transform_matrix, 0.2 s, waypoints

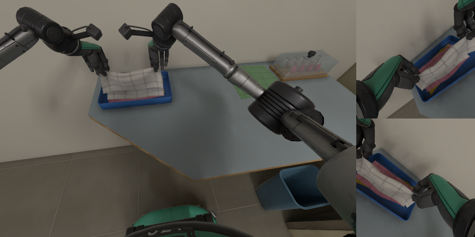R 629 -3 144, 0 7 -100, 99 14 1, 0, tips 15 44 122, 21 55 125, 4 54 124, -13 50 122, -27 52 109. L 625 186 145, -1 -8 -100, -99 14 -1, 0, tips 15 -44 122, 21 -57 126, 4 -54 125, -12 -50 121, -28 -52 109. Base. Head -9 46. Camera 131 -12 472, 60 -10 -80, -15 -99 2
right matrix: -0.143 0.990 0.001 0.629 0.987 0.143 0.074 -0.003 0.073 0.012 -0.997 0.144; gripper: 0.000; thumb: 0.015 0.044 0.122; index: 0.021 0.055 0.125; middle: 0.004 0.054 0.124; ring: -0.013 0.050 0.122; little: -0.027 0.052 0.109
left matrix: -0.143 -0.990 -0.007 0.625 -0.986 0.144 -0.085 0.186 0.085 -0.005 -0.996 0.145; gripper: 0.000; thumb: 0.015 -0.044 0.122; index: 0.021 -0.057 0.126; middle: 0.004 -0.054 0.125; ring: -0.012 -0.050 0.121; little: -0.028 -0.052 0.109
base: 0.000 0.000 0.000
head: -0.150 0.801

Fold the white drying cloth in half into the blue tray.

right matrix: -0.132 0.991 -0.008 0.644 0.988 0.133 0.078 -0.004 0.079 0.003 -0.997 0.125; thumb: 0.018 0.061 0.114; index: 0.020 0.041 0.119; middle: 0.005 0.050 0.122
left matrix: -0.142 -0.990 -0.011 0.640 -0.986 0.142 -0.084 0.186 0.085 -0.001 -0.996 0.126; thumb: 0.018 -0.061 0.114; index: 0.020 -0.043 0.120; middle: 0.004 -0.049 0.122; ring: -0.012 -0.051 0.121; little: -0.028 -0.053 0.109
base: 0.000 -0.001 0.001
head: -0.153 0.801
